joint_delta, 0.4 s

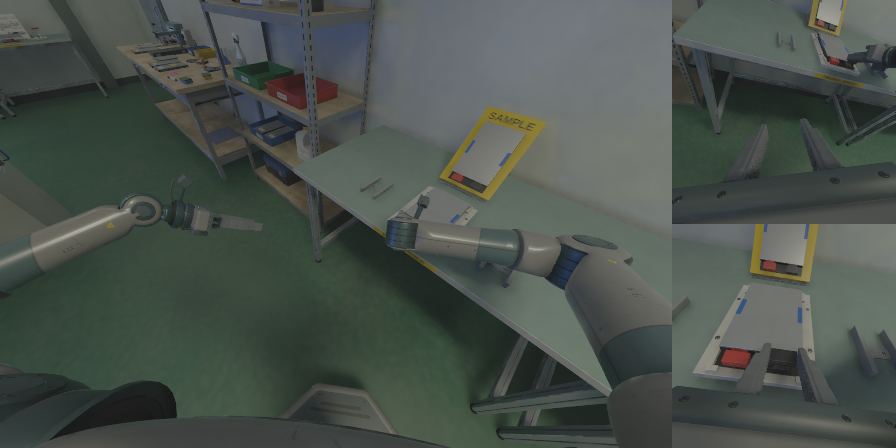R joints 65 31 -91 113 -164 114 113, 656 -238 67, 63 -52 -57, -64 -77 0, 42. L joints 21 75 -32 118 -83 40 -2, 556 313 120, 45 -65 -61, -53 -75 39, 52. Torso joints 749. Base. Camera 134 11 623, 67 8 -74, 12 -99 0

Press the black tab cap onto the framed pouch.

R496500497497496497502490 L501499499501498500502500 B500500500
